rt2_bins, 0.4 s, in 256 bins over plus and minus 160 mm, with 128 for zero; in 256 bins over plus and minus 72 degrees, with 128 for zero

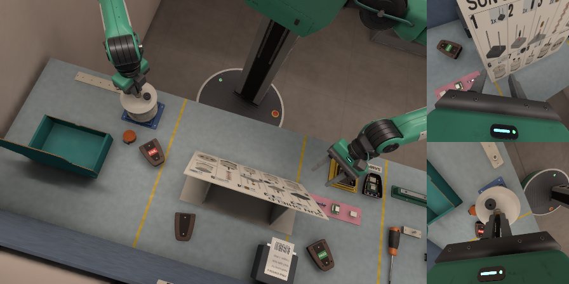R 551 -254 178, 0 1 -100, -100 6 0, 12. L 465 398 202, 54 -19 -82, -32 -95 1, 50. Base. Camera 849 134 1030, -32 -9 -94, -54 84 11

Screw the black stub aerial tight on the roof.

0 128 128 128 128 127 201 198 128 128 128 128 128 128 138 128 128 128
